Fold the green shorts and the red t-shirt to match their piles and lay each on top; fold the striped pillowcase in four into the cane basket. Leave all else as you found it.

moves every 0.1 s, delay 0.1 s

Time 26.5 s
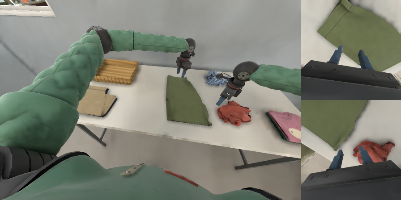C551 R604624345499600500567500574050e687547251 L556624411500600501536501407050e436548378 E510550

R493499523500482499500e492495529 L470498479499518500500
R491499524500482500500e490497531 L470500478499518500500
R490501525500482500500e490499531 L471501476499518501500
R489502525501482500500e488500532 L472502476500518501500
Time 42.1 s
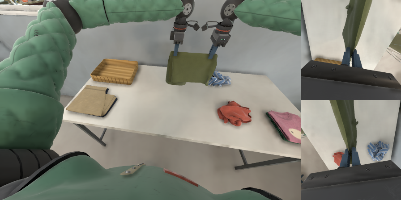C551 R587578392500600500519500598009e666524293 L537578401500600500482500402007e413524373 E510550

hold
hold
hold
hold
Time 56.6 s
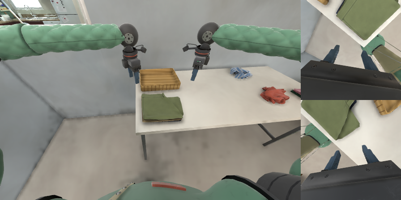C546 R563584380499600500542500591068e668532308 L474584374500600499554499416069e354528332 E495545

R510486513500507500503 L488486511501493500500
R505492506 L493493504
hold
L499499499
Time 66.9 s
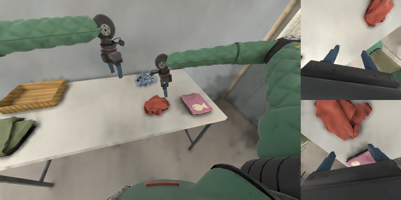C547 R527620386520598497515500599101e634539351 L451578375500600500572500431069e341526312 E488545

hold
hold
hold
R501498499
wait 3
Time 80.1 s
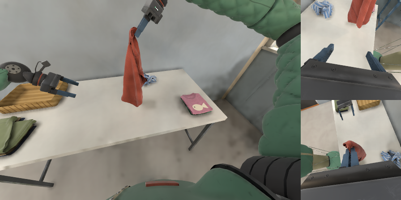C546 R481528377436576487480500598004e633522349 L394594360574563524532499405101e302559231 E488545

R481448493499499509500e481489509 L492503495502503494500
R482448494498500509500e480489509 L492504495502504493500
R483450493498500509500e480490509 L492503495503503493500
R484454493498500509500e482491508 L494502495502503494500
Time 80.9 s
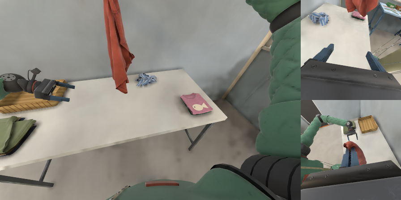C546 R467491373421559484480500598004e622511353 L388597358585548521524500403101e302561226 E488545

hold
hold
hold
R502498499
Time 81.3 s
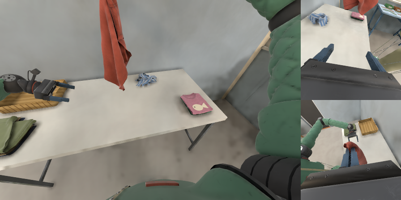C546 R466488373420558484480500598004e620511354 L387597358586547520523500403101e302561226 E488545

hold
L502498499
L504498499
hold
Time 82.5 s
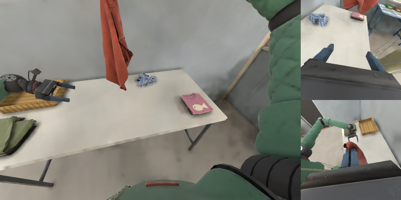C546 R466488373420558484481500598004e621511353 L388597358586547520523500403101e302561227 E488545

E547422
E541433
hold
hold
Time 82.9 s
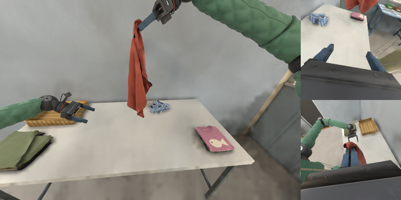C530 R490494374418558497497500600004e639517329 L411603372588547505506500400101e304568257 E498529

hold
hold
hold
hold
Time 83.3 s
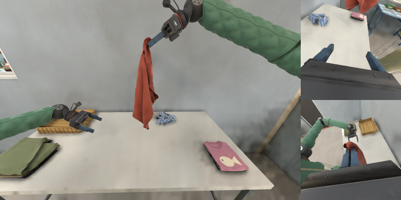C527 R496496374418558501501500600004e644518323 L417605375588547502502500400101e305569264 E500525

hold
hold
hold
hold
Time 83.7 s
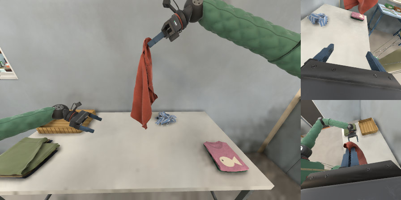C526 R496496374418558501501500600004e644518323 L417605375588547502502500400101e305569264 E500525

hold
hold
hold
hold
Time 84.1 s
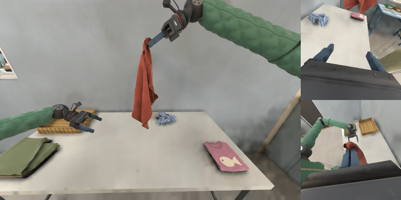C526 R496496374418558501501500600004e644518323 L417605375588547502502500400101e305569264 E500525

hold
hold
hold
hold
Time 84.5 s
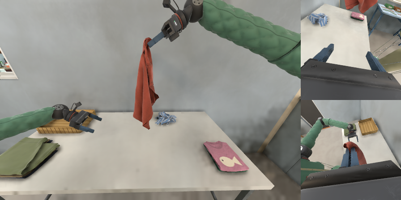C526 R496496374418558501501500600004e644518323 L417605375588547502502500400101e305569264 E500525

hold
hold
hold
hold
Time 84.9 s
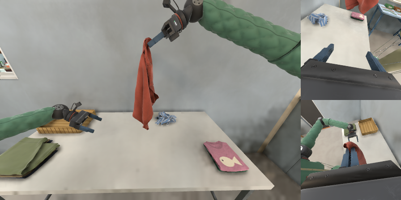C526 R496496374418558501501500600004e644518323 L417605375588547502502500400101e305569264 E500525

hold
hold
hold
hold
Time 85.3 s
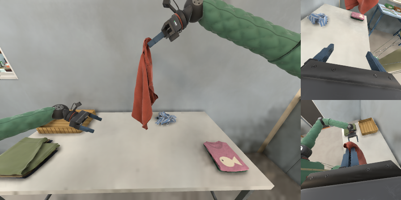C526 R496496374418558501501500600004e644518323 L417605375588547502502500400101e305569264 E500525

hold
hold
hold
hold
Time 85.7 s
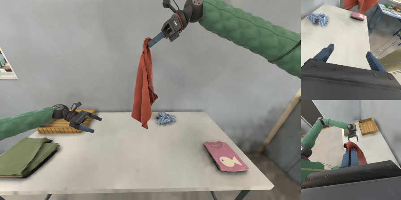C526 R496496374418558501501500600004e644518323 L417605375588547502502500400101e305569264 E500525

hold
hold
hold
hold
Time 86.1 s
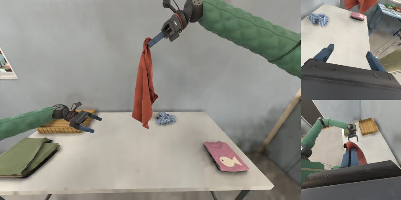C526 R496496374418558501501500600004e644518323 L417605375588547502502500400101e305569264 E500525

hold
hold
hold
hold
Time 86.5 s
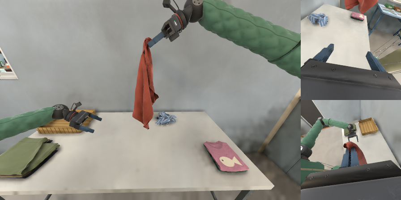C526 R496496374418558501501500600004e644518323 L417605375588547502502500400101e305569264 E500525

hold
hold
hold
hold
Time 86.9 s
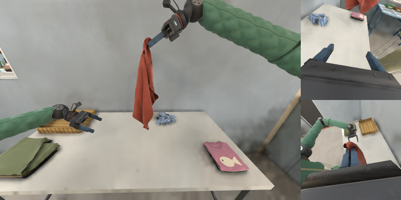C526 R496496374418558501501500600004e644518323 L417605375588547502502500400101e305569264 E500525

hold
hold
hold
hold
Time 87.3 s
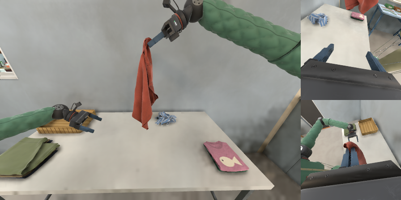C526 R496496374418558501501500600004e644518323 L417605375588547502502500400101e305569264 E500525

hold
hold
hold
hold
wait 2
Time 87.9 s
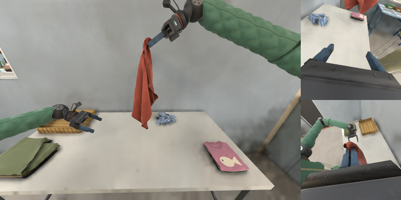C526 R496496374418558501501500600004e644518323 L417605375588547502502500400101e305569264 E500525

hold
hold
hold
hold
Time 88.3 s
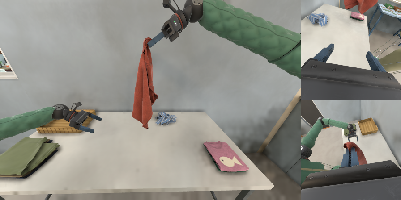C526 R496496374418558501501500600004e644518323 L417605375588547502502500400101e305569264 E500525

hold
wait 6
L509498493501498498497
L517498485501495495500
L526498478502492492500
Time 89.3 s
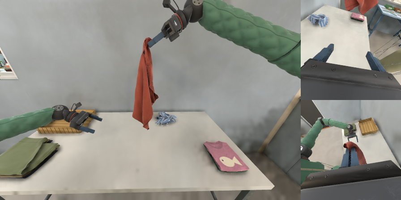C527 R496496374418558501501500600004e644518323 L419605373589545504504500400098e305569264 E500525

L532498473503490490494
L537498472503489489500
L542498473503487488497
L544498477503487487500
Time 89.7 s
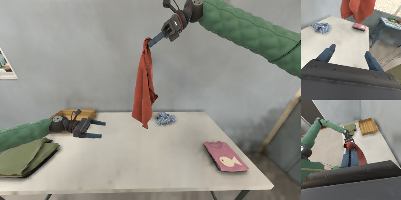C526 R496495374418558501501500600004e644518323 L433605363593531518519502402089e303569256 E500525

L541498482503488488496
L531498489502491491500
L521498494501494494500
L515497497501496496500
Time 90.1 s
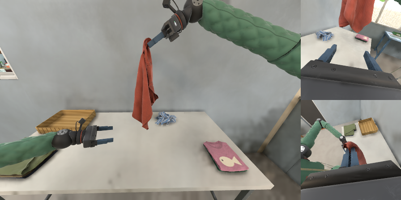C526 R496496374418558501501500600004e643518323 L447604357593517534534501406085e303572255 E500525

L514497497501497497500
L514497497501497496500
L514498498501496496500
L518498498502495495496
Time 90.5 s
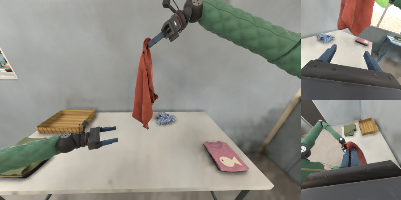C526 R496496374418558501501500600004e643518323 L453604356591511539539500408085e305580258 E500525

L526497500504493494500
L533497501505491493491
L540496502505488492500e522560527
L545495503506487491496e528559536
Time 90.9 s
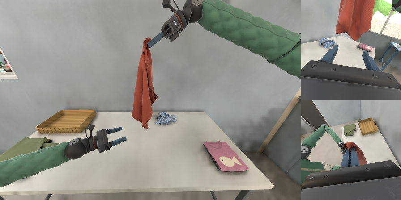C526 R496496374418558501501500600004e643518323 L464604357588501548548501412076e308594262 E500525

L545494504506488491500e532552542
L541495503506489492500e532544541
L534496502505491493500
L524496502503493495500
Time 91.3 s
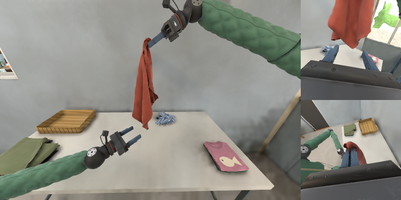C526 R496496374418558501501500600004e643518323 L481602358577486562562501422072e320615276 E500525

L514498501
L506498499501499499500
hold
L501499499500500500500
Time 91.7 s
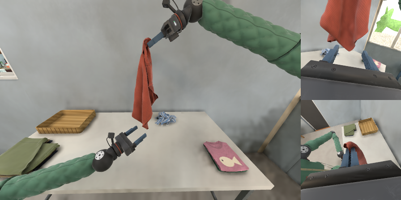C526 R496496374418558501501500600004e643518323 L485602359574482565566500425072e327623282 E500525

hold
hold
hold
hold
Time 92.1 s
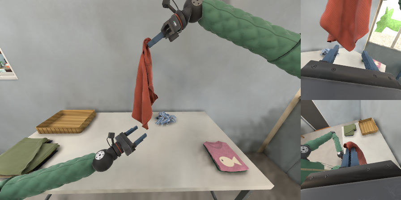C526 R496496374418558501501500600004e643518323 L486602359574483565566500425072e327624282 E500525

hold
L506498504500500500497
L511496510500500500495
L517494516
L520493519
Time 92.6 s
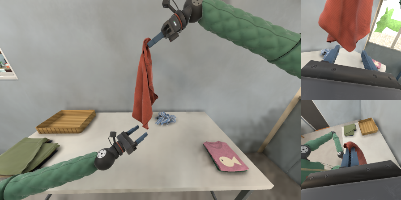C526 R496496374418558501501500600004e643518323 L488601361574483565566499425067e329624286 E500525

L519494517
L515495512
L509497506
L503498501500500500497
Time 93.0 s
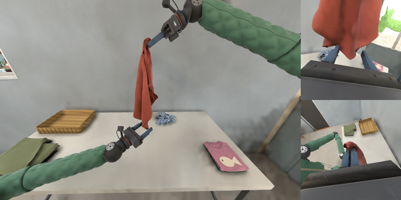C527 R496496374418558501501500600004e643518323 L495599368574483565566499425067e335625296 E500525

hold
L500498498500500500482
hold
L501499500
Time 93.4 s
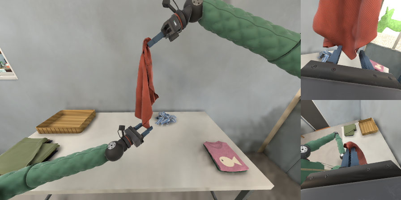C526 R496496374418558501501500600004e643518323 L496599369574482565566499425049e336625297 E500525

L500499500500500500484
hold
L501498498500500500490
L501499499500500500490
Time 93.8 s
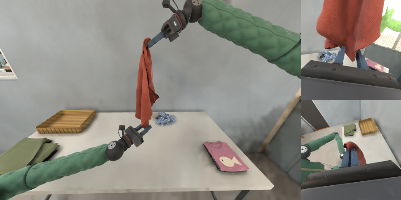C527 R496496374418558501501500600004e643518323 L496599369574483565566499425033e336625297 E500525

L501499499501500500494
hold
hold
hold
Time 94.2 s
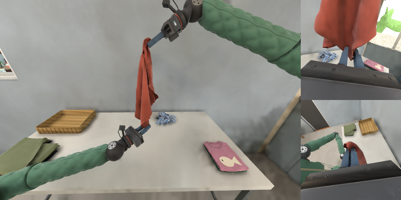C527 R496496374418558501501500600004e643518323 L496599369574482565566500425017e336625297 E500525

L500498499500500500492
hold
L500499499500500500497
hold
